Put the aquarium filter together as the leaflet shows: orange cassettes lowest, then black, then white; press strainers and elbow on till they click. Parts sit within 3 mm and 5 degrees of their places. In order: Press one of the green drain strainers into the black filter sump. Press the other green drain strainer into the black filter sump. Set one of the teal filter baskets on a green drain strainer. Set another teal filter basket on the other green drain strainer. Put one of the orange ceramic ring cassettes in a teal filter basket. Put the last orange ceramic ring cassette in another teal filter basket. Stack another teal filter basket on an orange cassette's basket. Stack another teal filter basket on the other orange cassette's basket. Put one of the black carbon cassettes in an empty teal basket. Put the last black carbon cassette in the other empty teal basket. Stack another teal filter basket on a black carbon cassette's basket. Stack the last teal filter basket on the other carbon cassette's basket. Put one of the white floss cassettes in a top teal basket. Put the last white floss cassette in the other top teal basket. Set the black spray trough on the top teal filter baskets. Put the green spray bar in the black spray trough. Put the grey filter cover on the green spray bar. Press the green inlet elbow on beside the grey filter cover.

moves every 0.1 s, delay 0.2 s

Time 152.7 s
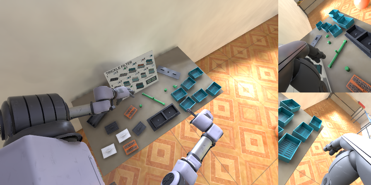C565 R597704298500600500584500554096t515488623i526605624m505606625r484606622l460602603e534636217 L477693325500600500416500446096t515512623i526395624m505394625r484394622l460398603e386630275 E557565

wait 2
Rr501490501l500498501
Rr504458494l505476507
Rr505437467l511447495
Rr503451447l512441467
Rr501480456l507465454
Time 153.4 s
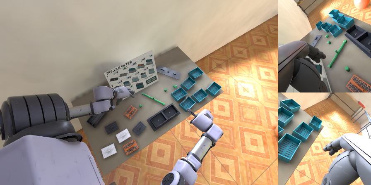C565 R597704298500600500584500554096t515488623i526605624m505606625r487574619l464585609e534636217 L477693324500600500416500446096t515512623i526395624m505394625r484394622l460398603e386630275 E557565

Rr500498479l501492468
Rr500501493l499502486
Rl500501494
B500499502
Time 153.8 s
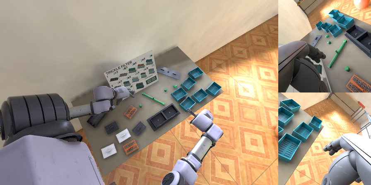C565 R597704298500600500584500554096t515488623i526605624m505606625r489540568l473538564e534636217 L477693325500600500416500446096t515512623i526395624m505394625r484394622l460398603e386630275 E557565

B500497506
B499494512
B499491519
B499488526
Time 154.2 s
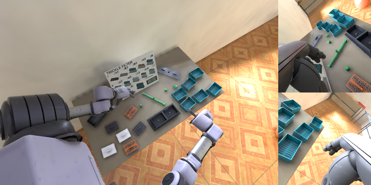C565 R597704298500600500584500554096t515488623i526605624m505606625r489540566l473538560e534636217 L477693325500600500416500446096t515512623i526395624m505394625r484394622l460398603e386630276 E557565

B499485532
B499481538
B499479544
B499476549
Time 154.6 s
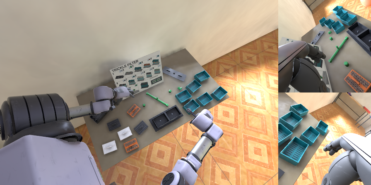C565 R597704298500600500584500554096t515488623i526605624m505606625r489540566l473538560e534636217 L477693325500600500416500446096t515512623i526395624m505394625r484394622l460398603e386630275 E557565

B498473555
B498471559
B499469565
B499467569
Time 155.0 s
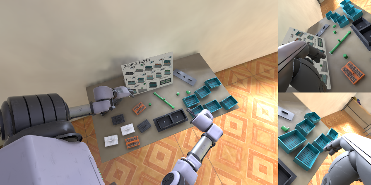C565 R597704298500600500584500554096t515488623i526605624m505606625r489540566l473538560e533636217 L477693325500600500416500446096t515512623i526395624m505394625r484394622l460398603e386629278 E557565

B499465574
B499464576
B499462580
B499461582
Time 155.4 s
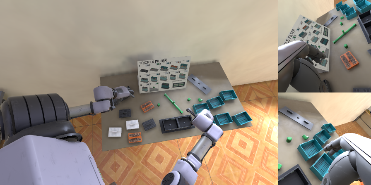C565 R597704298500600500584500554096t515488623i526605624m505606625r489540566l473538560e533635217 L477693324500600500416500446096t515512623i526395624m505394625r484394622l460398603e386629279 E557565

B499460583
B499458587
B499458586
B499457590
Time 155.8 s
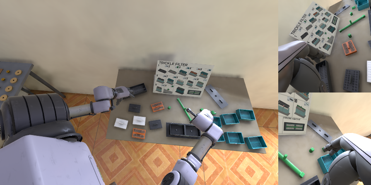C565 R597704298500600500584500554096t515488623i526605624m505606625r489540566l473538560e534635217 L477693325500600500416500446096t515512623i526395624m505394625r484394622l460398603e385629275 E557565

B499456590
B499457589
B499458588
B499459586
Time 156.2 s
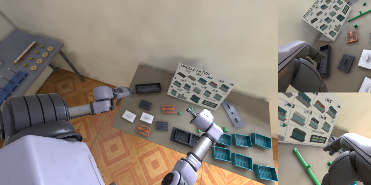C565 R597704298500600500584500554096t515488623i526605624m505606625r489540566l473538560e533635217 L477693325500600500416500446096t515512623i526395624m505394625r484394622l460398603e386629280 E557565

B499459586
B499460583
B499461580
B499462579
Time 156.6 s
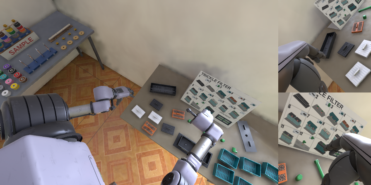C565 R597704298500600499584500554096t515488623i526605624m505606625r489540566l473538560e533635217 L477693324500600500416500446096t515512623i526395624m505394625r484394622l460398603e386629280 E557565

B499464574
B499466570
B499469566
B499471562
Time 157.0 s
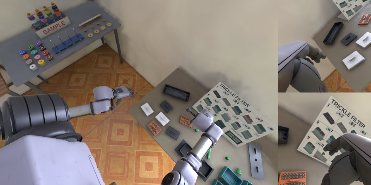C565 R597704298500600500584500554096t515488623i526605624m505606625r489540566l473538560e533636217 L477693325500600500416500446096t515512623i526395624m505394625r484394622l460398603e386629279 E557565

B499473557
B499475551
B498477547
B498480542
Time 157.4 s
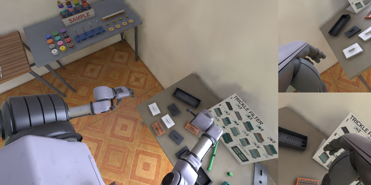C565 R597704298500600500584500554096t515488623i526605624m505606625r489540566l473538560e533636217 L477693324500600500416500446096t515512623i526395624m505394625r484394622l460398603e386629278 E557565

B499483535
B499487528
B499489523
B499492517
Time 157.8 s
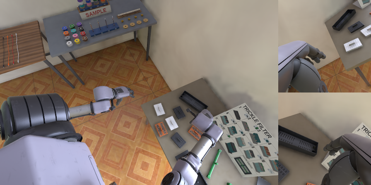C565 R597704298500600500584500554096t515488623i526605624m505606625r489540566l473538560e533636217 L477693324500600500416500446096t515512623i526395624m505394625r484394622l460398603e386629277 E557565

B500495510
hold
hold
hold
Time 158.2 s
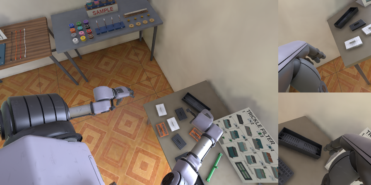C565 R597704298500600500584500554096t515488623i526605624m505606625r489540566l473538560e534636217 L477693324500600500416500446096t515512623i526395624m505394625r484394622l460398603e386630275 E557565

hold
E497500
E484499
E460497
E431494
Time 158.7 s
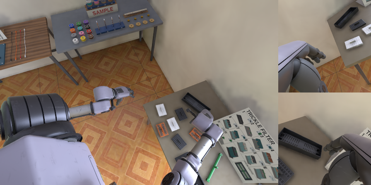C565 R597704298500600500584500554096t515488623i526605624m505606625r489540566l473538560e534636217 L477693324500600500416500446096t515512623i526395624m505394625r484394622l460398603e386630275 E557565

E400492
E374490
E352489
E337488
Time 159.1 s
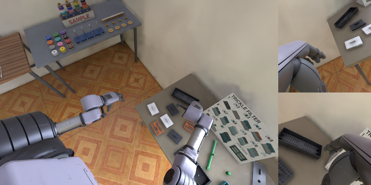C564 R580704318500600500569500572096t515488623i526605624m505606625r489540566l473538560e537636225 L457694316500600500431500428096t515512623i526395624m505394625r484394622l460398603e379630247 E544564

E329487
E328486
E335487
E349488
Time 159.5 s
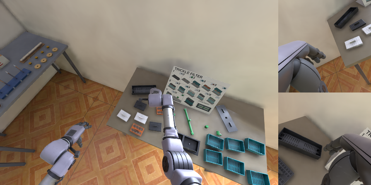C562 R523705347500600500521500598096t515488623i526605624m505606625r489540566l473538560e536637245 L420694280500600500479500402096t515512623i526395624m505394625r484394622l460398603e391631180 E512562

E371490
E397492
E428495
E458497
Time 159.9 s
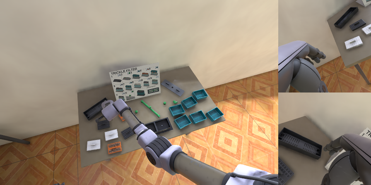C558 R440706330500600500448500585096t515488623i526605624m505606625r489540566l473538560e519638265 L410695211500600500552500415096t515512623i526395624m505394625r484394622l460398603e457632118 E469558

hold
hold
hold
hold
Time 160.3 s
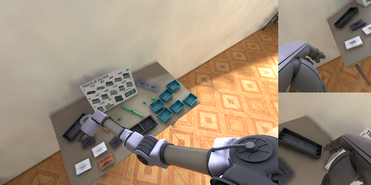C557 R417707312500600500429500570096t515488623i526605624m505606625r489540566l473538560e510638268 L418696189500600500571500430096t515512623i526395624m505394625r484394622l460398603e486632111 E455557

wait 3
R501500505501501501500
R503499516504504503500
R507497531508507505500
R510494544512509508500
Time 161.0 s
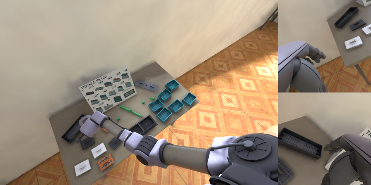C557 R417706312500600500428500570096t515488623i526605624m505606625r489540566l473538560e510638268 L418696189500600500572500431096t515512623i526395624m505394625r484394622l460398603e487632111 E454557

R513490556516510511500
R517484565519510514500
R520477570522508517500
R523469572524505519500
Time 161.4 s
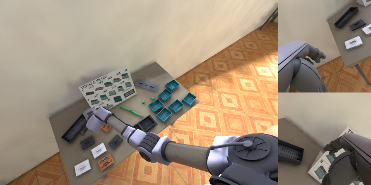C557 R420704330490598517438480576096t515488623i526605624m505606625r489540566l473538560e514640272 L418696189500600500572500431096t515512623i526395624m505394625r484394622l460398603e487632111 E454557

R525462567524500520500
R527457560524494521500
R528457549522487519500
R529460536518481514500e534505521
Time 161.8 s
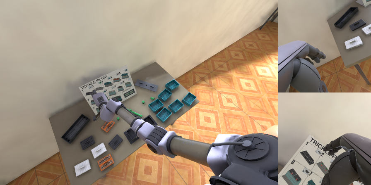C557 R428691360468582547454443568096t515488623i526605624m505606625r489540566l473538560e523643280 L418696189500600500572500431096t515512623i526395624m505394625r484394622l460398603e487632111 E454557

R531465525514476509500e536503522
R533475514508473502500
R537487507502473494500
R543497503497475487500
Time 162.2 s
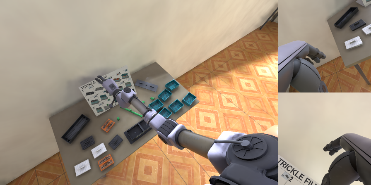C557 R439674377439558554456419538096t515488623i526605624m505606625r489540566l473538560e537644289 L418696189500600500572500431096t515512623i526395624m505394625r484394622l460398603e487632111 E454557

R551506503492478481500
R559513504489484476500
R563514507487491473500
R565513509486497471500
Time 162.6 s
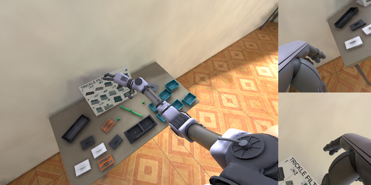C557 R456672378434570528433429520096t515488623i526605624m505606625r489540566l473538560e552643297 L418696189500600500572500431096t515512623i526395624m505394625r484394622l460398603e487632111 E454557

R565508511487502472500
R563504512489506473500
R556501511491508477500
R548498510493509480500
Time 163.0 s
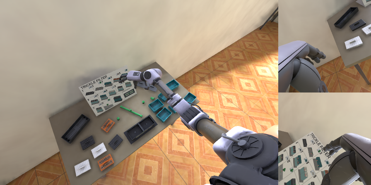C557 R481678380461592511411460523096t515488623i526605624m505606625r489540566l473538560e565639303 L418696189500600500572500431096t515512623i526395624m505394625r484394622l460398603e487632111 E454557

R539496508495509484500
R527496505497507489500
R514498503498504494500
hold
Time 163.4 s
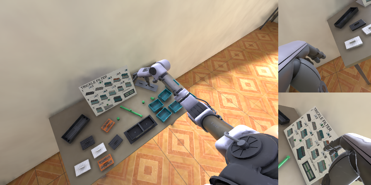C557 R507678385495600501408495538096t515488623i526605624m505606625r489540566l473538560e572636307 L418696189500600500572500431096t515512623i526395624m505394625r484394622l460398603e487632111 E454557

hold
hold
hold
R500505500t500502501i500498501m500498500 L494496504500500501500
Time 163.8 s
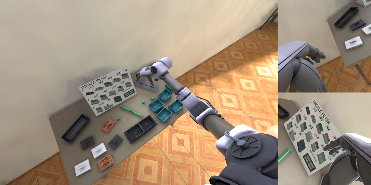C557 R510677385500600500409500542096t515488623i526605624m505606625r489540566l473538560e573635307 L418696189500600500572500431096t515512623i526395624m505394625r484394622l460398603e487632111 E454557

R500511500t500505501i499495501m500494500 L488492509500499502500
R499515500t500508501i499492501m500491500 L479485515500498504500
R499516500t500510501i499491500m500490500 L472480519501498505500
R499512501501500500500t500510500i499491500m500490500 L466473523501497507500
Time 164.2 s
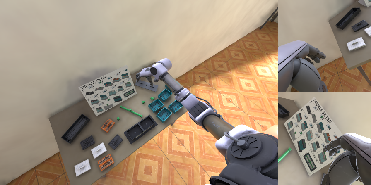C557 R510680385500600500409500542095t515492624i525601626m505602625r489540566l473538560e572635307 L415693191498600500573501431096t515512623i526395624m505394625r484394622l460398603e486633112 E454557

R499508500t500510500i499490500m500490500 L462467525501496508500
R500504501t500510500i499490500m500490500 L462463526501496507500
Rt500511500i499490500m500489500 L463462524501496507500
Rt500511500i499490500m500489500 L465459522501495507500
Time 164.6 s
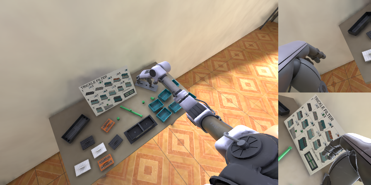C557 R510684386500600501409500542069t515505624i524588626m505589625r489540566l473538560e570637306 L400682200489599501575509435096t515512623i526395624m505394625r484394622l460398603e478640120 E454557

Rt500510500i499489500m500489500 L469458520501495507500
Rt500508500i500495500m500495500 L469455518502495507500
Rt500502500i500496500m500496500 L471453517502494507500
Rt500499500m500499500 L473452515503494507500
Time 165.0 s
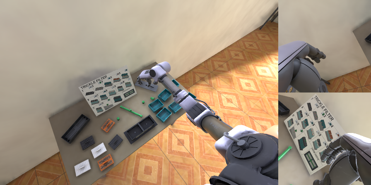C557 R510685386500600501409500542042t515518625i523575626m505575625r489540566l473538560e570637306 L386664209479598502578518440096t515512623i526395624m505394625r484394622l460398603e466646133 E454557

Rt500504499i500495499m500496499r500500499l500500499 L476451514503494506500
Rt500501500i500499500m500499500r500499500l500499500 L479454510502494505500
Rt500502500i500499500m500499500r500500501 L483457509503495505500
R501500500i500502500m500501500r500500501 L487463506503496504500
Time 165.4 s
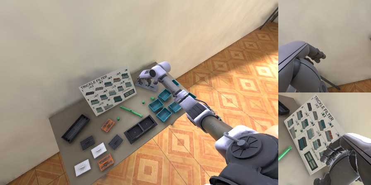C557 R510685386500600501409500542037t515520624i523572625m505572625r489540566l473538559e570637306 L375647215471596504581526447096t515512623i526395624m505394625r484394622l460398603e454647145 E454557

Rm500501500 L491470503502496503500
Rl500501500 L494480502501497502500
L496487502
L498493501500499501500
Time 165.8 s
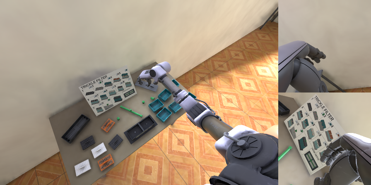C557 R510685386500600501409500542036t515521624i523572625m505572625r489540566l473537560e571637306 L369631218466594505582532454096t515512623i526395624m505394625r484394622l460398603e445646155 E454557

hold
hold
hold
hold
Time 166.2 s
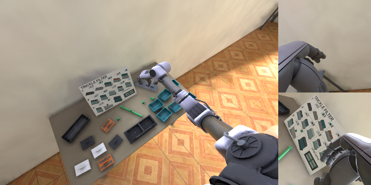C557 R510685386500600501409500542036t515521624i523573625m505572625r489540566l473538560e571637306 L368627218465593505583534455096t515512623i526395624m505394625r484394622l460398603e443646158 E454557

R500502500 L500503500
R500507500e500507500 L500507500e499506497
R500513500e500513500 L500513499e498512497
R500518500e501519500 L500518499e498518499
